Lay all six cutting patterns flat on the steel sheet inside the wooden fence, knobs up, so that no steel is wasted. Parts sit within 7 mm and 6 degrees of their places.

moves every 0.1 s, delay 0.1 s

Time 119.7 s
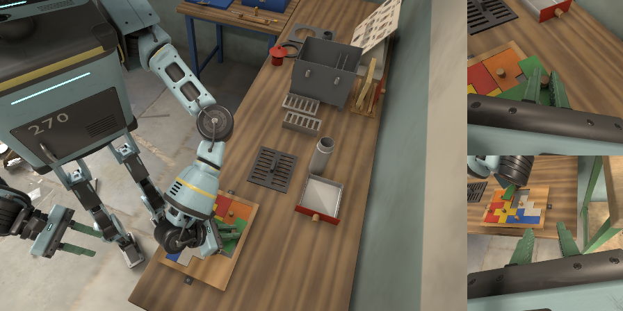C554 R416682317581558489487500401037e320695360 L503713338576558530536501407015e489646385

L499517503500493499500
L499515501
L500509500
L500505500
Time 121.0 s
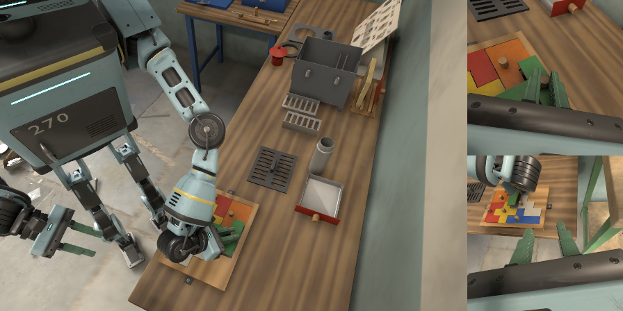C554 R416682317581558489487500401037e320695360 L502720339573557537544500410015e483651383

hold
L500504500499499501500
L499508500498499502500
L499509500
L499507499499500501500
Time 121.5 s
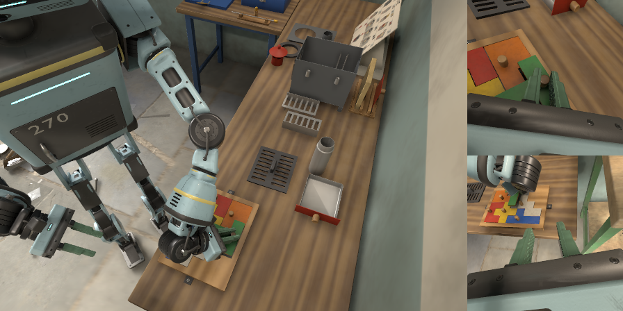C554 R416682317581558489487500401037e320695360 L502722339572559536545500411015e483652383

L499505499
L500504500
L500504500
L500504500
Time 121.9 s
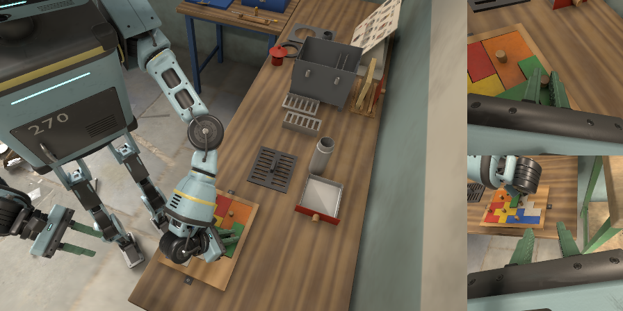C554 R416682317581558489487500401037e320695360 L502724339572560536545499411015e482653383

L500504500
L500503500
L499502500
L499502500
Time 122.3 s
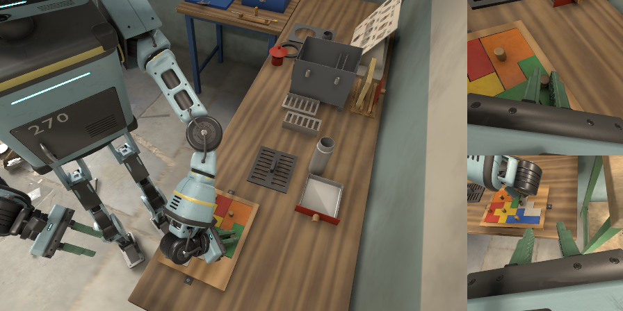C554 R416682317581558489487500401037e320695360 L502726339572560536545499411015e481654383

L500501500
hold
hold
L500500500500500500511
hold
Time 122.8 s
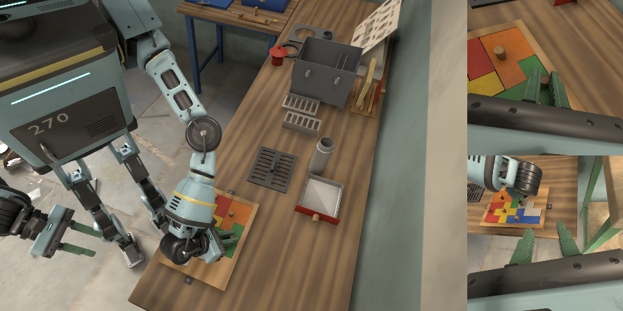C554 R416682317581558489487500401037e320695360 L502726339572560536545499411015e481654383

hold
hold
L500496500
L499488499e506491498
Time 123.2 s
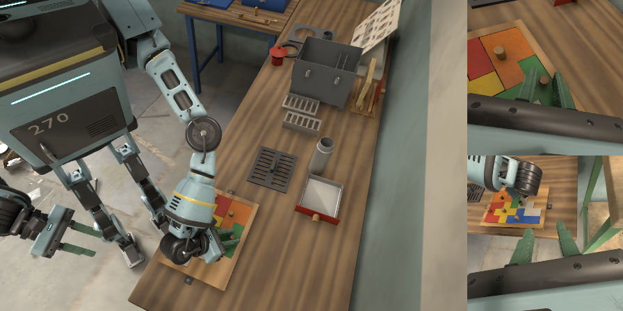C554 R416682317581558489487500401037e320695360 L502726339572560536545500411026e480654383

L498477497
L498466494
L501461489
L506461481501499499500
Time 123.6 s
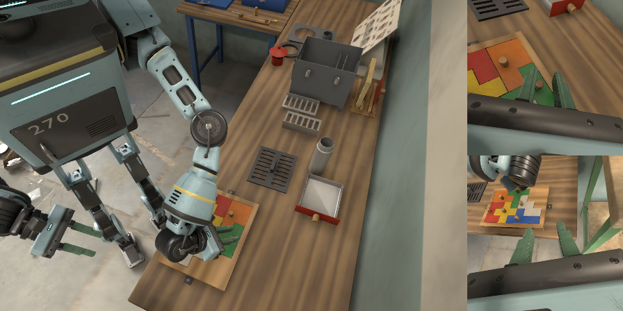C554 R416682317581557489487500401037e320695360 L501715337572560536545499411026e485648382

L508466478501499498500
L507473479
L507481484501500499540
L505487490501500499540
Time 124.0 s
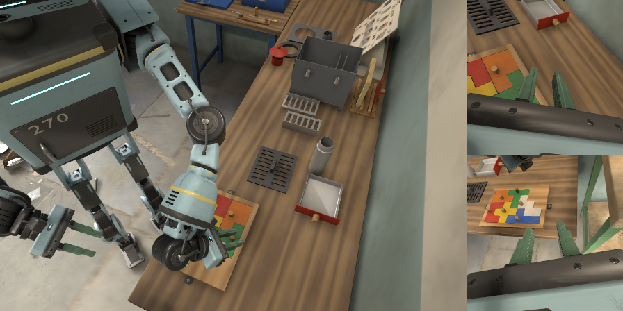C554 R416682317581558489487500401037e320695360 L504701328572558537546499411026e484641378

L503493495500500499540
L501497498500500500538
L500500499
hold
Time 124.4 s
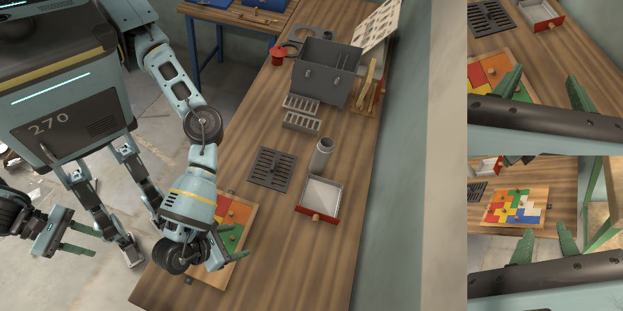C554 R416682317581558489487500401037e320695360 L506698326573558537546500411078e482639376

hold
hold
hold
hold
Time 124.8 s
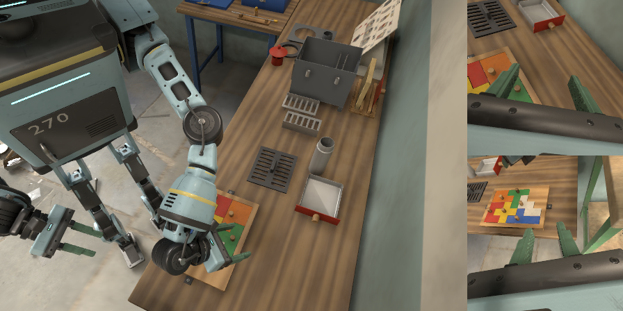C554 R416682317581558489487500401037e320695360 L506698326573558537546500411081e482639375

hold
hold
hold
hold
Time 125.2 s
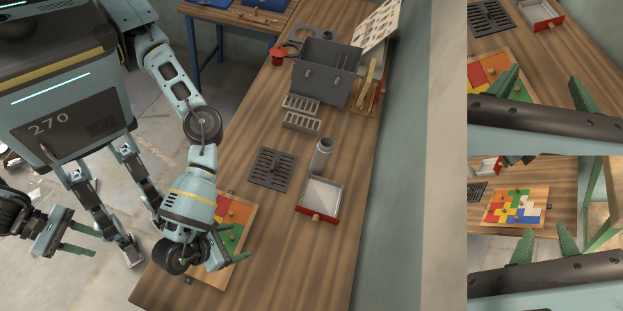C554 R416682317581558489487500401037e320695360 L506698326573558537546500411081e482639375

done
